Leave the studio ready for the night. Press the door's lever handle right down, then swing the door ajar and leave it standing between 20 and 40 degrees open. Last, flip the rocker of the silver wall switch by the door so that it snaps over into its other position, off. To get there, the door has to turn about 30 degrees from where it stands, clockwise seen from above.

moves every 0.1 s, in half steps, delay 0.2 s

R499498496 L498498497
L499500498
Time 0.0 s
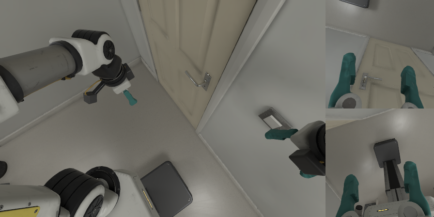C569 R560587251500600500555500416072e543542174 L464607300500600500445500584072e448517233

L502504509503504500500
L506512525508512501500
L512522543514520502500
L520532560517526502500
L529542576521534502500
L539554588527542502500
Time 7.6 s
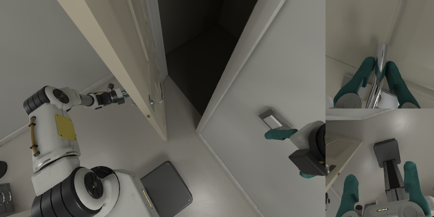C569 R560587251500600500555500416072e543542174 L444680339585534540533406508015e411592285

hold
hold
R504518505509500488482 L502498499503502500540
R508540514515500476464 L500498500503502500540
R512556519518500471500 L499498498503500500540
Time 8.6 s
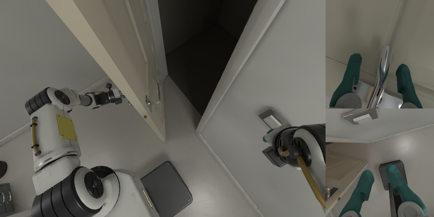C569 R564607259530594519554500416000e543541172 L443680339585534539534406507072e411592285

R519562526522500469500 L485492486
R522560526520498470500 L471486474502498499500
R524560529520498470500 L456480461502490499500
R528556531522500469500 L447478453500484500500
R534550532522500469500 L446476451500478500500
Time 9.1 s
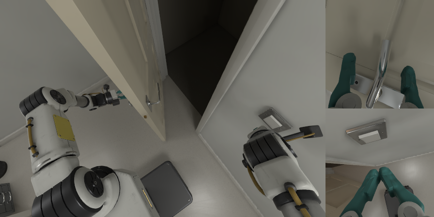C569 R570622266551580532554499416000e542543179 L438678335584534542534406507072e408589283

R540542533521498472500 L449478456502474499500e457466462
R538526531520498473500 L458482464502474499500
R531510524516498478500 L471486474499480498500
R518502511511500484500 L484492485499488498500
R508500501505500494500 L492496493
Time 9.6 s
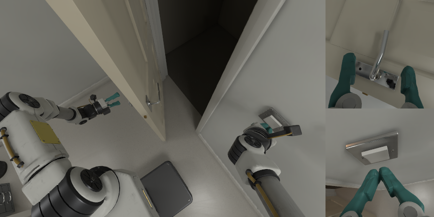C569 R579631275567560544555500416000e543553189 L426673326574534559532406514072e399580275

hold
hold
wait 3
R501496494 L499496496
R500496493
hold
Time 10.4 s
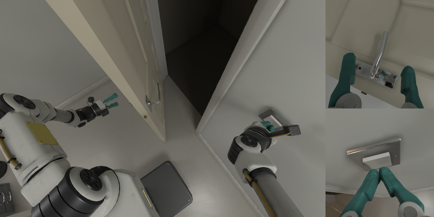C569 R580631275568557545555500416000e543553189 L425673325573533560531406515072e398580275

hold
hold
R515498506 L500498497
R525496514
R522498513
R513498508
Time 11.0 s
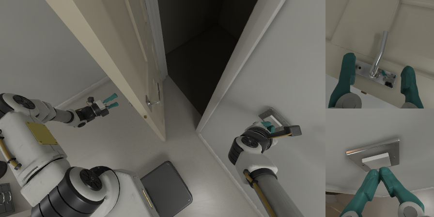C569 R582631276569557545555500416000e544555190 L425673325573533560531406515072e398580275

R507498502
R504498499
hold
hold
hold
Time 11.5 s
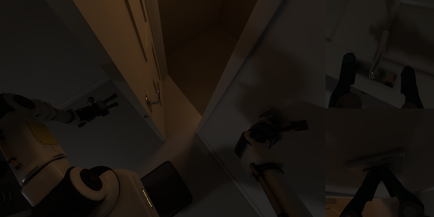C569 R585631278569557545555500416000e544556190 L425673325573533560531406515072e398580275

R476498481500500500536
R451498464500500500540
R427496450500500500540
R417498443500500500540
R423498448500500500540e489470486
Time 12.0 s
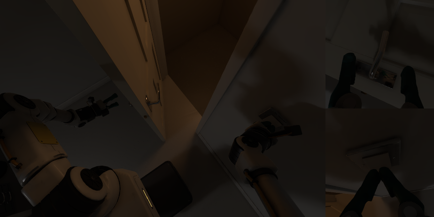C569 R574630271568557545555500417021e542551188 L425673325573533560531406515072e398580275

R438500457500502500538
R465500474
hold
hold
hold
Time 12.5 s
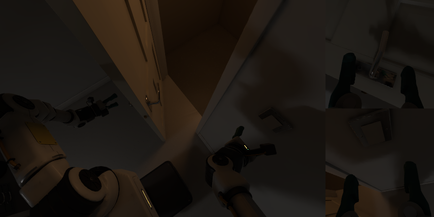C569 R563630264569557545555500416072e540546186 L425673325573533560531406515072e398580275

hold
hold
hold
hold
hold
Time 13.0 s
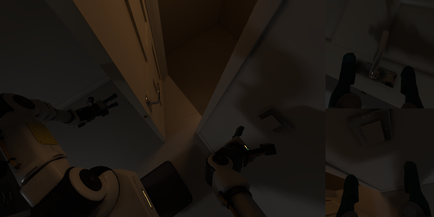C569 R563630264569557545554500416072e540546186 L425673325573533560531406515072e398580275

hold
hold
hold
hold
hold
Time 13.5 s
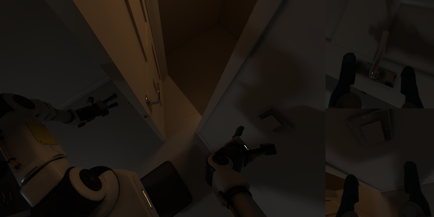C569 R563631264569557545554500416072e540546186 L425673325573533560531406515072e398580275

done
